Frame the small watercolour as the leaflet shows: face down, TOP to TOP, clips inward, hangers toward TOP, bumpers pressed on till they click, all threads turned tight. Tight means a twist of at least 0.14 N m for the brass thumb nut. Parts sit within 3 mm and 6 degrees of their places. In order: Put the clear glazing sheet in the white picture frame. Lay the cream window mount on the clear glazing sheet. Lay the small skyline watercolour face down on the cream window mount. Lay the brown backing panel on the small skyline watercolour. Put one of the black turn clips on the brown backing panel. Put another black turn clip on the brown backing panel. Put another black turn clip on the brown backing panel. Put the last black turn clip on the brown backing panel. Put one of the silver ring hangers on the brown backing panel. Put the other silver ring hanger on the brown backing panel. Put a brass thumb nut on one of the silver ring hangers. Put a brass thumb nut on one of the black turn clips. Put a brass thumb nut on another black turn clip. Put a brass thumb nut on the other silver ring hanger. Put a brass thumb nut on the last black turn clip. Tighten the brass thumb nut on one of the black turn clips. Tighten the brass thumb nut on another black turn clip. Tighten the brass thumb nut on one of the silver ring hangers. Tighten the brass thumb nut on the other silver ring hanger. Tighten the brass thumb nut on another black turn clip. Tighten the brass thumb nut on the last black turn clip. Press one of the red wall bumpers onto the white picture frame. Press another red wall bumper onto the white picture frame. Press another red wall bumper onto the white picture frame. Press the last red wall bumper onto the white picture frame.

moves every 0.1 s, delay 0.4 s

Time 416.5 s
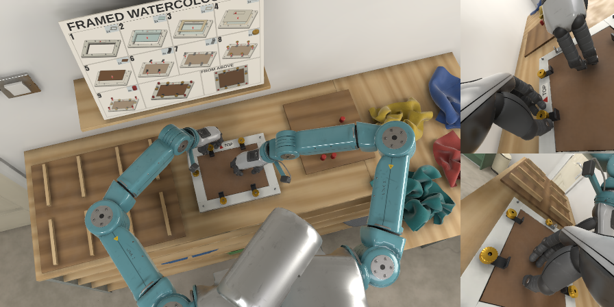C569 R511826362500600500400500505025t515527624i524567625m506567625e601750354 L482825381500600500423500436019t519471624i524437625m505437625e419775310

L500501501500501501500
Lt497496500i500505500m501503501
Rm500501501 Lt499500500i499500500m501500500
L500501501499501500500t500491497i499504499m500504498
L500501501499503500500t501481494i498508497m499509496
L500501501500511500500t502476491i498512496m499512495
L500501501500520499500t501484494i498508497m499508496
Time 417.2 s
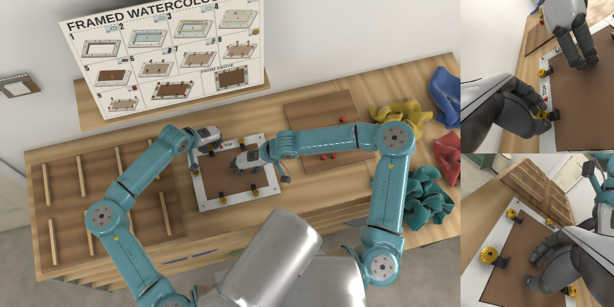C569 R511826361500600500400500505025t515527624i524567625m506567625e601750354 L481825381499600500422500437015t516469625i524440626m506438626e419775310

L500501501500526499500t500485495m500507497
L500501501500527500500
L500501501500526501500t497485495e519498513
L500501501500526500500
L500500501500527500500t495483494i499510496m500506497
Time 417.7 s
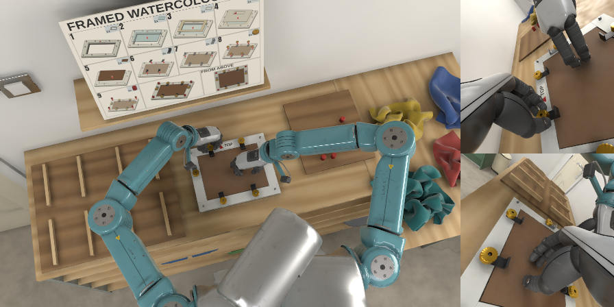C569 R511826361500600500400500505025t515527624i524567625m506567625e601750354 L481825381500600500414500450012t518467624i524440625m506439625e421776312

Rm500502500 L500501501500527500500t494481493i499511496m500508497
L500501502500526501500t494479492m500510496
Rt500497501 L500501502500524501500t492480492
L500500501500516501500t490481492
Rt500497502 Lt488481492
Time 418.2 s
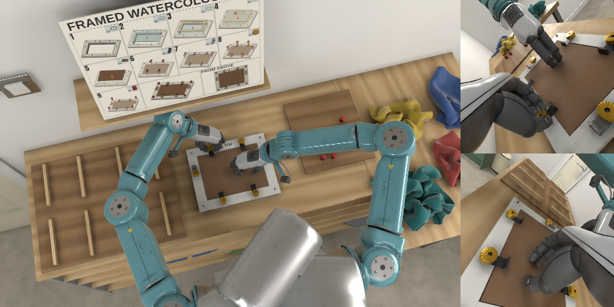C569 R511826361500600501400500505025t515527624i524567625m506567625e601750354 L481825381500600500400500496010t521466624i523441625m506440624e432777318

hold
Rm500499500 Lt490484493i499504499m499512494
hold
Rt502497500 Li499501500m499513494
hold
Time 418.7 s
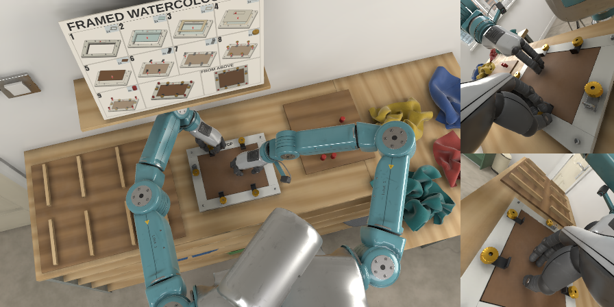C569 R511826361500600500400500505025t514527625i524567625m506568625e601750354 L481825381500600499404500528005t522463623i523445623m506439625e444775324

hold
L499500502501494500500t491481491i500503498m500516492
L499500500501490500500t494485493m500513494
L499500500500492500500t498495498i500501500m500504498
Rt502497500 Lt501501500i500498501m499500500
Rt503497500 Lt501503501i500497501m500499500
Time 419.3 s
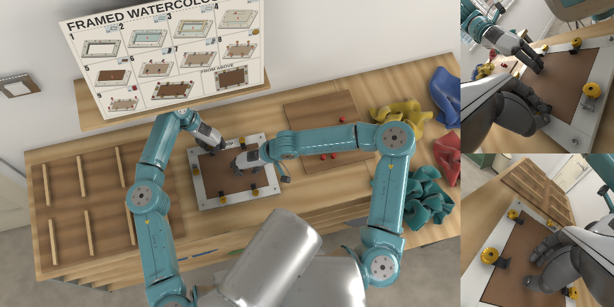C569 R512826362501600500400501505025t514527625i524567625m506567625e601750354 L481825381500600499404500529004t520462622i522447623m505438625e444775324

Li500496501m500499500
L499501501t500503500i500496500m500498499
Lt500504500i500496500m500498499
Ri500501501 Lt500503500
Lm500499500
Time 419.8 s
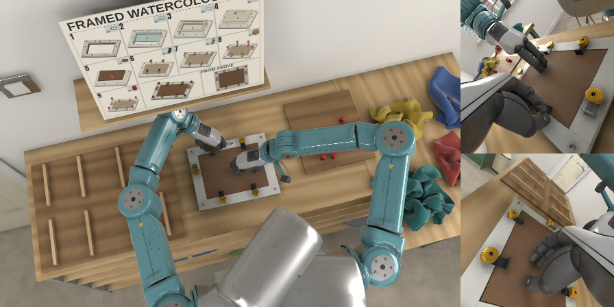C569 R512826362500600500400500505025t514526624i524566625m506567625e601750354 L481825380500600500402500520006t520463622i523447623m505436626e439776322

Rt503498502
L500501501500497500500m500502501
L500501501500485501500i500499501m500502500e481500492
Rt503498501i500502500 L500501502500471501500
L500500502500461500500
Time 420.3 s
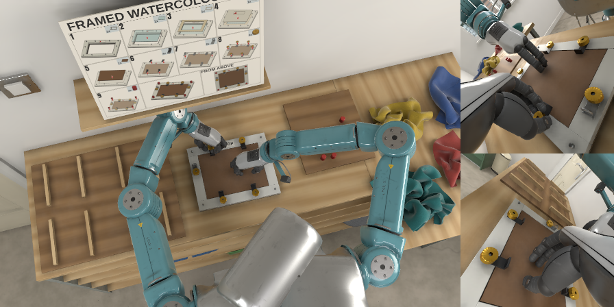C569 R511826362500600500400500505025t515526624i524566625m506567625e601750354 L481825381500600500402500519014t520467623i523442623m505433625e439776322

L500500502500458500500i500501500
L500500502500463499500e474493483
L499500503501472499500i500501499m500503499
L499500503501484499500
Ri500499500 L498500503i499501499
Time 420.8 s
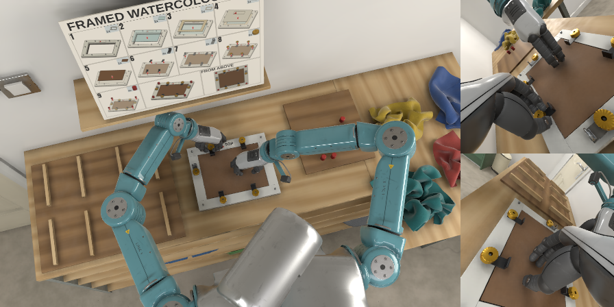C569 R512826362500600500400500505025t515527625i524568625m506567625e601750354 L482825381499600499403499476014t520467623i523441624m505433625e428777316

Rt504497500
Lm500503500
L500501501500500500500
Li499503499
Lm500502499
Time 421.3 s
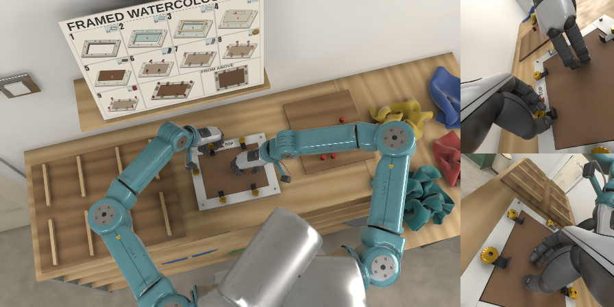C569 R512826362500600500400500505025t515527625i524568625m506567625e601750354 L482825381500600500416500445014t520467623i523440624m505435625e421774311

Rt503499501 Li500503499
L500501501
Li500503499
hold
Lt500499500i499503500
Lm500500499
Ri500499500 L498500501t498503501i500497501m500498500
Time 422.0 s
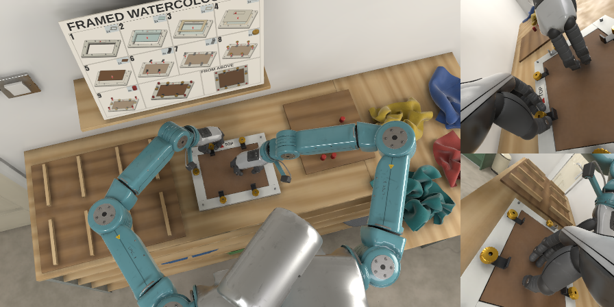C569 R511826362500600500400500505026t515526624i524567625m506567625e601750354 L483825381500600500416500445013t520467623i523442623m505436625e421774311

Rt503499500 L496500501t496506501i501494501m501498500
L496501501500500501500t495506501i501492501m501498500
L498501501i501494501
Rt503500501 Li501495500m501500500
Li501499500
Rt503501501 L500498500
L500495500
R502502499 L500491501m500501500
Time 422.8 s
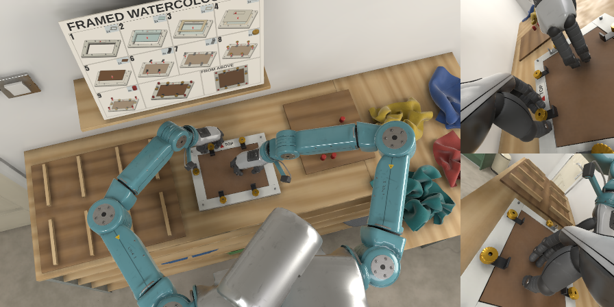C569 R511826362500600500400500505026t515526624i524567625m506567625e601750354 L481825381499600500416499445024t515473624i523434625m506433625e421774311

R502489499 L500488501
R501484499i500499500 L501489500
R500488499t499500500
Rt498500499 L500499500
Rt497500499i500501500
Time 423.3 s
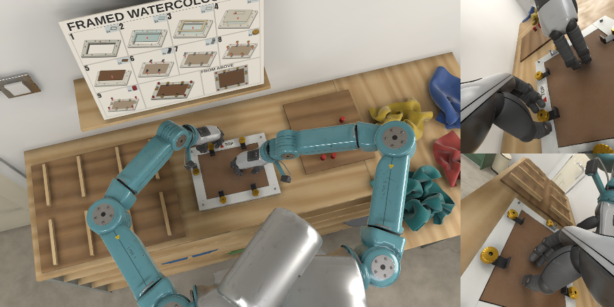C569 R512826362501600500400501505025t516527625i524567626m506567625e601750354 L481823381499600500416499445025t515473624i524433625m507433625e420773311

R500500500
R501501501 L500502501500498500500t500499500i499501500m499501500
R502502503 L500504504500496500500t501493499i499503499m499503499
R502505504 L500507504500496500500t500498500i500501500m500501500
R501508502 L500509502t500493498i500503499m500503499
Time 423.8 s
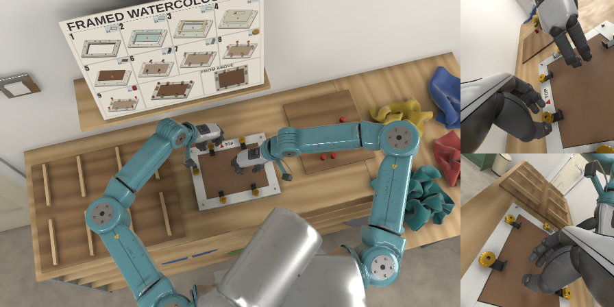C569 R512821361500600500400500505024t516527624i524566626m506567625e603748354 L481820382499600500416499445025t515474624i524433625m507433625e420772312

R500510501 L500510500t500502501i500500501m500499501
R499512500 L500509500
R500512500 L500507500t500504501
R500510500e497502501
R501510500e498501501
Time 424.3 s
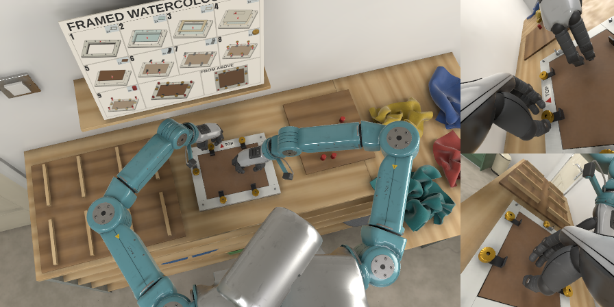C569 R513823362500600500400500505025t515527624i524567626m506567625e603750354 L481822383499600500419499441019t515469624i524435625m506435625e421773312

hold
hold
hold
Rt501501501 Lt500499500i500502500m500501500
Lt500495500i500506500m500506500
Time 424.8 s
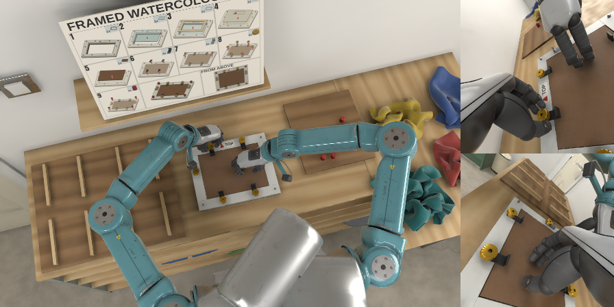C569 R512826362500600500400500505025t515526624i524566625m506567625e602750354 L482825382499600500419499441022t515472624i524435626m506434626e421774312

L501500501500501500500i500506500
Lt500495500i500502499m500506499
Ri500501500 Lt500496499i500504499m500502499
L500501500500501500500t501487496i499508497m500506497
L500501500500503500500t502482494i498510497m500508496
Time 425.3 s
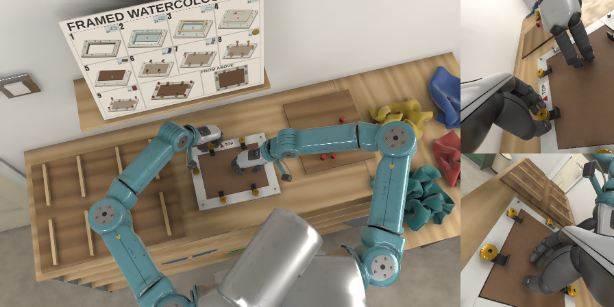C569 R512826362500600500400500505025t515527624i524566625m506567625e602750354 L482825383499600500419499441017t515470624i524437626m506438626e421774312

L500500500500510500500
Rt501501500i500502500 L500500500500518500500i498510497m500508496
L501500501499523500500t501482494i498511497m499509496
Ri500501501 L501500500499524500500t500481493i498512496
L500500500500524500500t499478492i498513496m499510496e518499511
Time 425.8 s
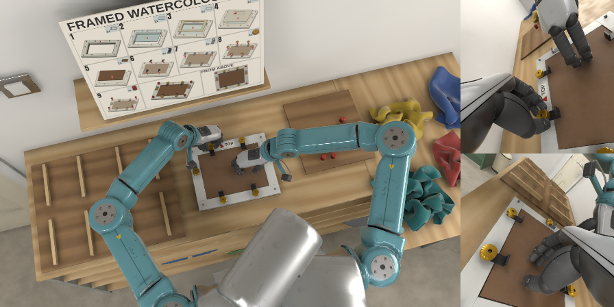C569 R512826363501600500400501505025t515527625i524567625m506567625e602750354 L482825382499600500417499445013t516467624i524440625m506440625e421775312

L500500500500524500500t498476491i498514495m500510496
L500500501500524500500
L500501501500523500500t496477491i498513495
L500500502500523500500i498511496
L500501502500522501500
